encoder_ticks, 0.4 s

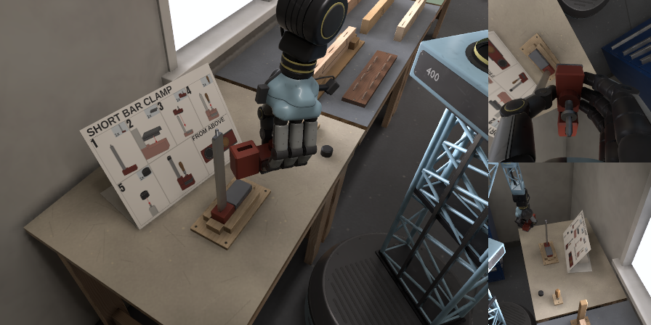R joints 28 24 21 141 -35 9 -69, 504 -58 323, 17 3 -99, -7 100 1, 36, tips 0 -32 175, 30 27 177, 0 27 178, -30 28 178. Torso joints 740. Camera 733 445 837, -22 -67 -71, -95 31 0
2366,2318,2283,3652,1644,2149,1267,36,0,-32,175,30,27,177,0,27,178,-30,28,178,740

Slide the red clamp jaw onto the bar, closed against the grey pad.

2533,2308,2413,3627,1728,2216,1042,21,0,-3,164,30,11,173,0,11,173,-30,11,173,741
